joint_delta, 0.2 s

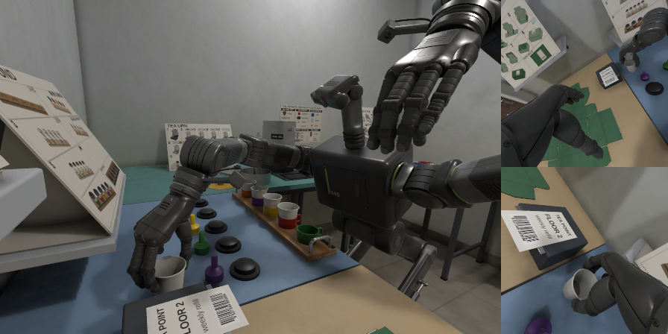R joints 123 -6 -97 35 89 -60 24, 767 66 51, 0 0 -100, 94 34 0, 49, tips 15 12 125, 24 76 125, 6 76 126, -10 40 66, -21 39 60. L joints 154 56 -80 94 94 -103 39, 516 301 303, 0 -1 -100, -100 0 0, 96, tips 15 12 123, 21 -106 124, 4 -106 125, -13 -107 122, -28 -104 102. Torso joints 72. Base. Camera 861 443 327, -56 -80 -21, -82 57 3

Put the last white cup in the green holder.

R501500500501500499501484t500505499i499499499m500499500r500500500l500500499 B500500500
